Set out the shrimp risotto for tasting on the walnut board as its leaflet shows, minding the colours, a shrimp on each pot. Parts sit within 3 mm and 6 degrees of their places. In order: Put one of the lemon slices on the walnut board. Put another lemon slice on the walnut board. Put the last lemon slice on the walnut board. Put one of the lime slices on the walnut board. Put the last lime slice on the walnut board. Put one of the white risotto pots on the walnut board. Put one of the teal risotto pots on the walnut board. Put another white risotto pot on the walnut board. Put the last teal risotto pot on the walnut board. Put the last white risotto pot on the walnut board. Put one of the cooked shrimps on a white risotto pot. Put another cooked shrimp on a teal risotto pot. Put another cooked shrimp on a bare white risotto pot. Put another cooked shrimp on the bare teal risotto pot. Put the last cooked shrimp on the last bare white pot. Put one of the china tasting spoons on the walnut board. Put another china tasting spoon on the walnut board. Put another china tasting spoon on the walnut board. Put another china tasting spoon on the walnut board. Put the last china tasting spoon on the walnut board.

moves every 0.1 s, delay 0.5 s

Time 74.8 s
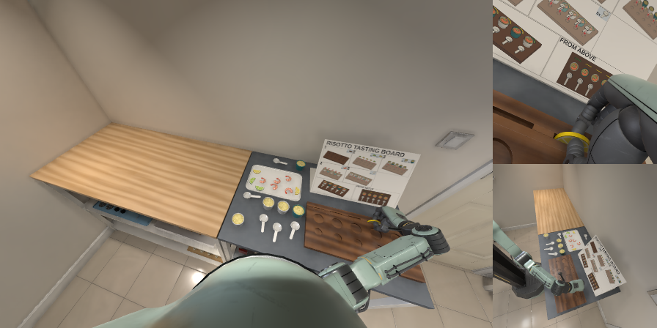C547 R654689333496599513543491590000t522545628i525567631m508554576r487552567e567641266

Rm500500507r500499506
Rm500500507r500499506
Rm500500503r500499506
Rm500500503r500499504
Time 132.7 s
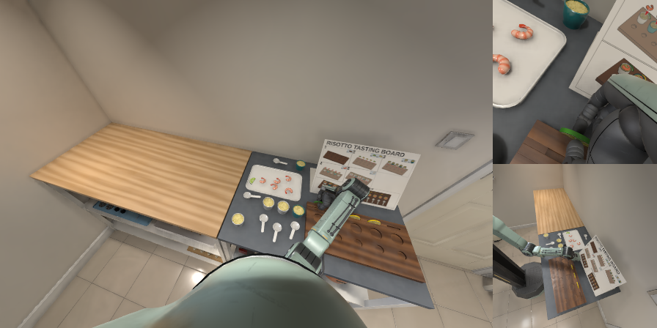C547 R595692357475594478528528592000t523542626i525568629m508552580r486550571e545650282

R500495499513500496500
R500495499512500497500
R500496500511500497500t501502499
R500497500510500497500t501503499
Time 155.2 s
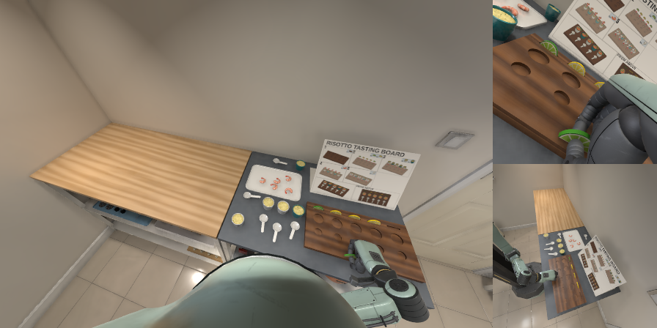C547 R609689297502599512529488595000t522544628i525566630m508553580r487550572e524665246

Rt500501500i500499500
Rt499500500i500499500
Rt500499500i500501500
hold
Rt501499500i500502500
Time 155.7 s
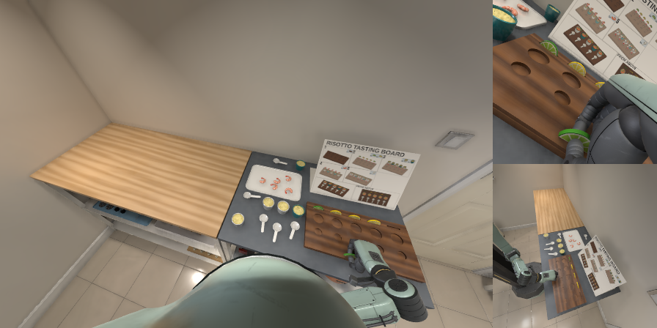C547 R609690297502599513529487595000t523544628i525566630m508553580r486550572e524665246

Rt501498500i500502500
Rt500498500
Ri500503500m500500503r500499502
R501498500t499500500i499503500m500499506r500499505
R503494499m500499506r500499506
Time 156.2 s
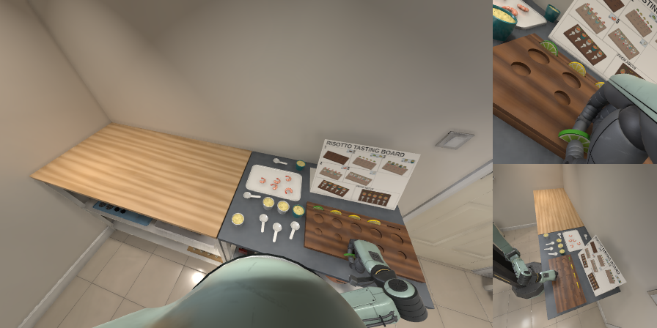C547 R609690297502599513529487595000t522543628i525566630m508553580r486550572e524665246

R503493499m500500505r500499505
hold
Rm499500503
Rr500500501
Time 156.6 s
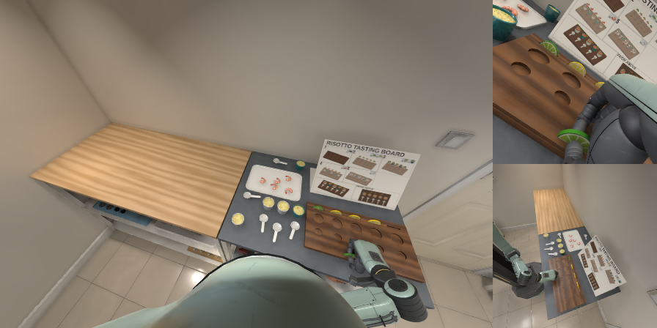C547 R610690297502599513529487595001t523541628i525569630m508553581r487550572e524665246

hold
Rt500503500i500497500
Rt500505500i500495500
hold
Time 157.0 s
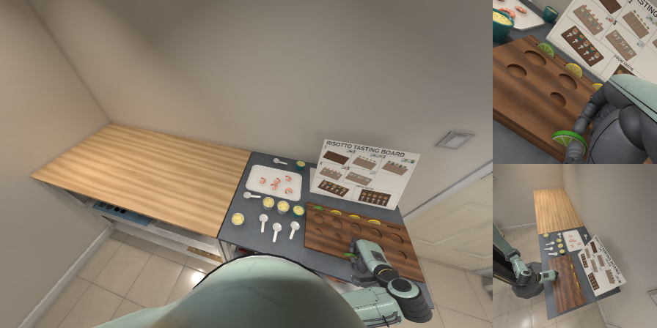C547 R610688297502599513529487595001t522541628i524571630m508553588r487548579e526665246

Rt500504500i500495500
Rt500499500i500499500
Rt501501498i501497498m500500498r500500498
Rt501504497i501496496m500500496r500500496
Ri501495497
R501496501t501505498m500500496r500500496
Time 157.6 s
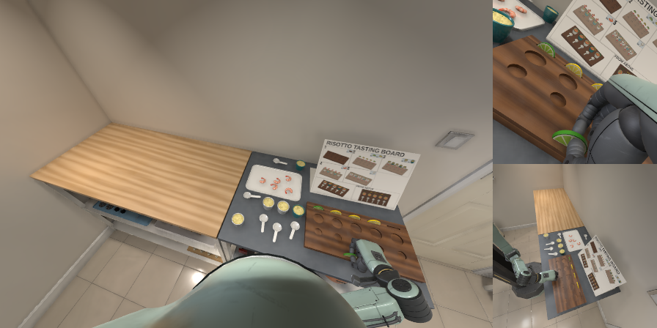C547 R610688297502599513529487595000t522545629i524568631m508552590r487548580e526665246

R504488502m500500496r500500497
R515487507500501500500r500500497
R530492514499502500500m500500496r500501497
R540497519499502500500m501500496r500501497
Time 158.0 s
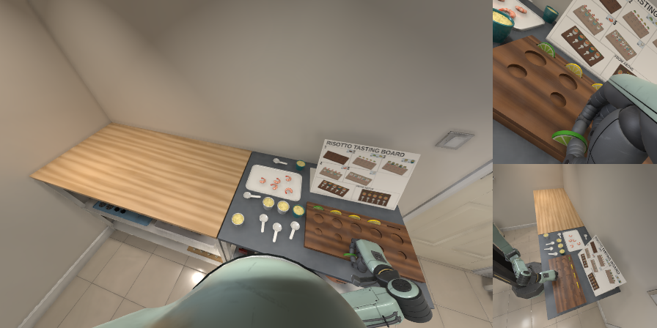C547 R610688297502599513529487595000t522545628i525566630m508552588r487548578e526665246

R545499521500502500500
R546500521500503500500m500500497r500501497
R545500521500503499500
R545500521500503499500m500501498r500501498
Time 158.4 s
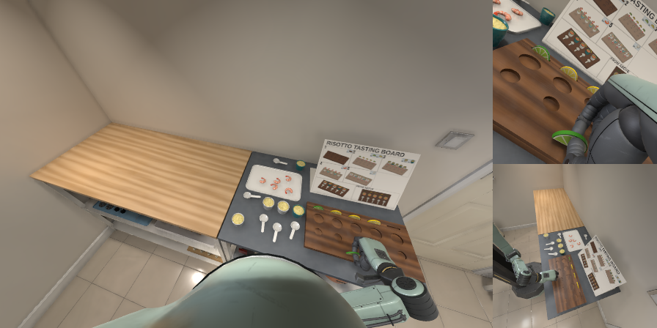C547 R614684298502599513530487595000t522546628i525566630m508552583r487548573e530664247

R545500521500503499500
R544500521500503498500m500501498r500501499
R543500520500503498500
R540500518500503499500
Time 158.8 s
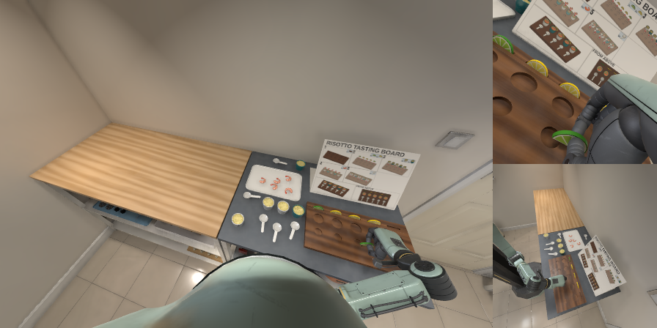C547 R632684307501599512533488594000t522546628i525566630m508552578r487550570e547657252

R536499517500503499500
R533500515
R527503512500502498500
R519506508
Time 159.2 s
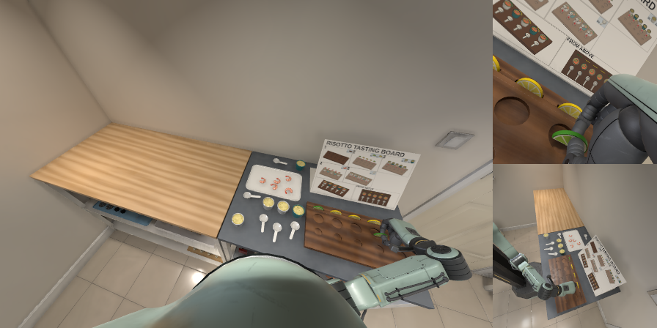C547 R652684317501599511536489592000t522546628i525566630m508553576r487551568e563646258

R509506504
R503502501
hold
hold
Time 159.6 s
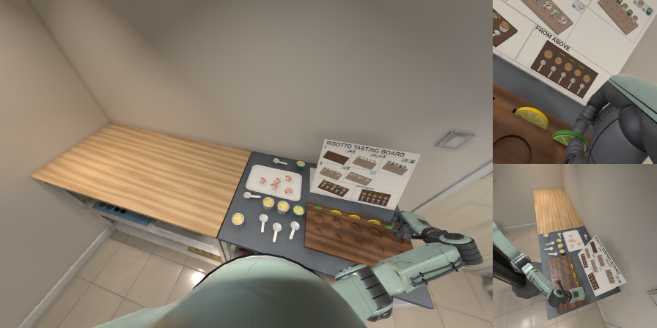C547 R669684324501599511539489591000t522546628i525566630m508554575r487551568e578632264

R500504500499501497500
R500506500498501495500
R499506500499500496500
R499504500
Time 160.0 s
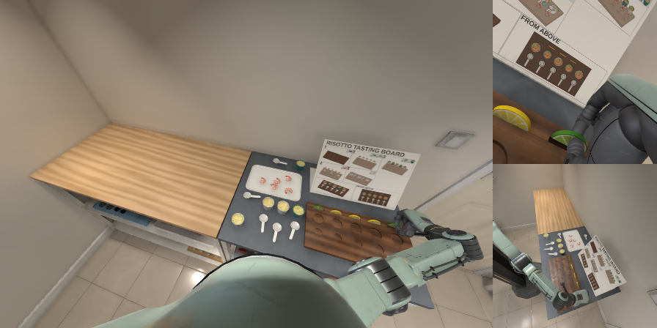C547 R674686327503599511540489591000t522546628i525566630m508554575r487551568e583625266

R500503500
R500503500
R500503500
R500503500
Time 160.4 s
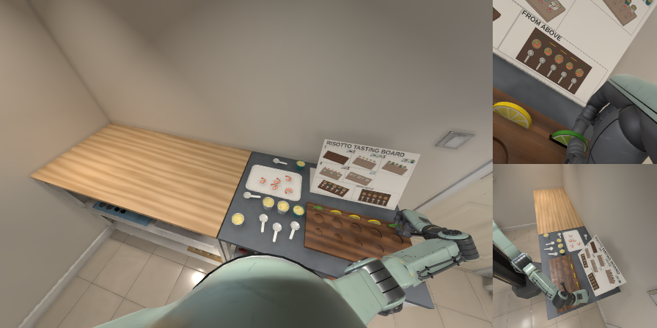C547 R674687327507599510541489591000t522546628i525566630m508554575r487551568e581628266

hold
hold
Rt500504499i500497499
Rt500501500i500499500
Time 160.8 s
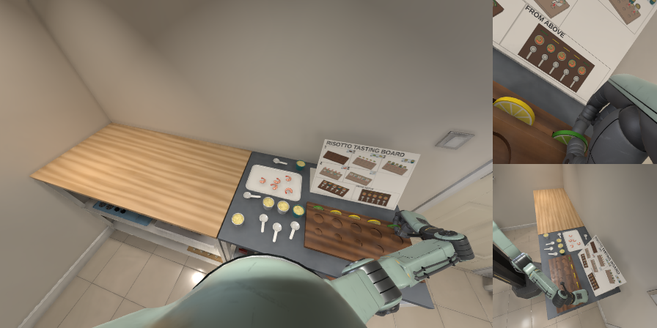C547 R674689327508599510540488591000t522546628i525566630m508554575r487551568e580629266

Rt500499500i500501500
hold
Rt500499499i500501499
Rt500499500i500501500
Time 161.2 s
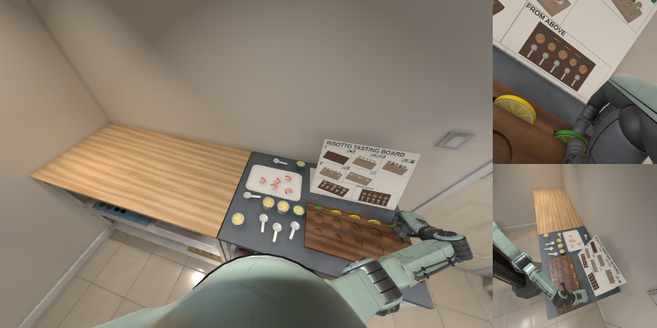C547 R674690327508599510540488591000t522546628i525566630m508554575r487551568e580629266

Rt501497500i500503500
Rt501496500i500504500
Rt500497500m500499503r500499502
Ri499503500m500499507r500499506
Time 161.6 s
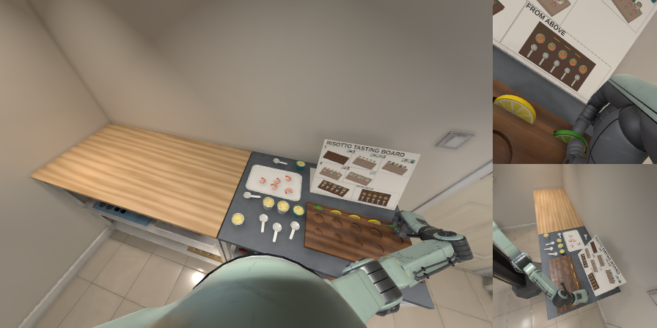C547 R674690326508599510540488591000t522545628i525567630m508554575r487551568e580629266

Rr500497508
Rt500499501m500500507r500498508
Rm500500507r500499506
Rm500500503
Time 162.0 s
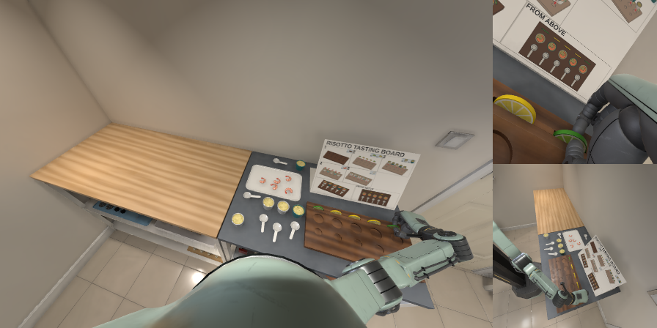C547 R674690327508599510540488591001t523542628i525570630m508554575r487551568e580629266

Rm500500503r500500502
R499498500m500500503
R498491501
R495484502
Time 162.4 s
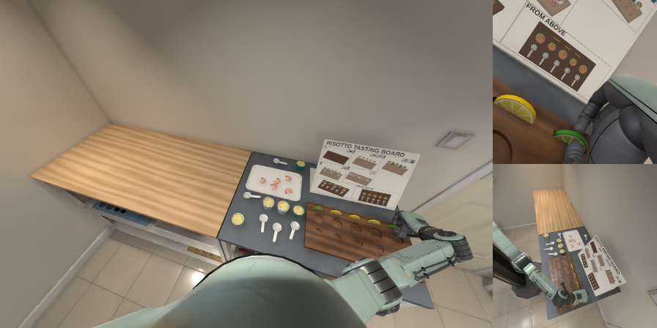C547 R674690327508599510540488591003t522540628i524573630m508552583r487548576e580629266

R485483505
R473486509
R469488510
R472490509
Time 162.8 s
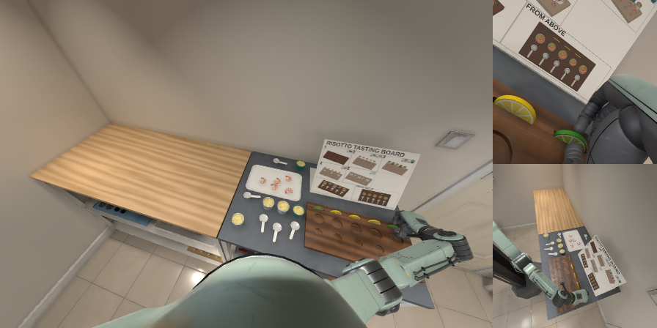C547 R674689326508599510540488591004t522540629i524573630m508552588r487548579e580629266

R483495506
R495499502
hold
hold
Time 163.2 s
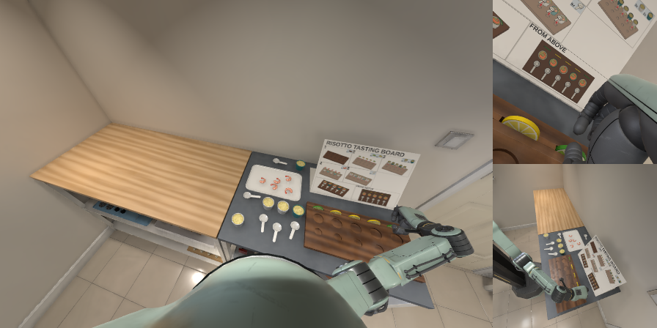C547 R668683329509599510540488591004t522540629i524573630m508552589r487548579e574636266

Ri500500501
Rt500497504i500503505m499500504
Rt500485514i497519516m499503521
Rt499466520i502537519m498526547
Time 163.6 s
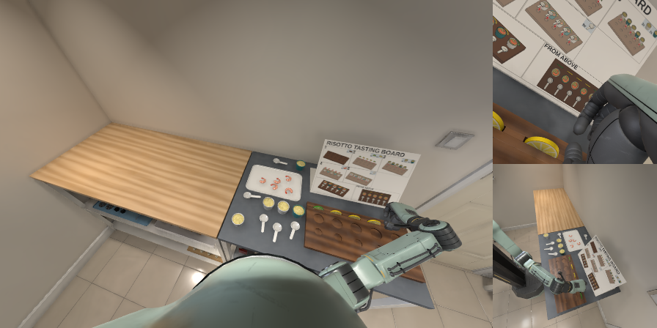C547 R660680331509599510541488591004t522540629i524573630m508552589r487548579e568641266

Rt497455514i507544512m498555554
Rt499467505i508530502m501568536
Rt498482499i506513499m502543512
Rt499492498i502503499m502524500
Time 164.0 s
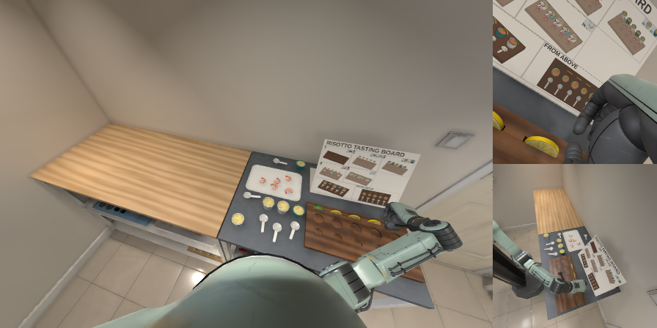C547 R660680331508599510540488591005t522539630i524574632m508552590r487548579e568641266

hold
R499500500t500503501i500499500m501499500
R488499502499501500500t500508501i500494501m500491500
R474498505t500511501i500491500m500488500
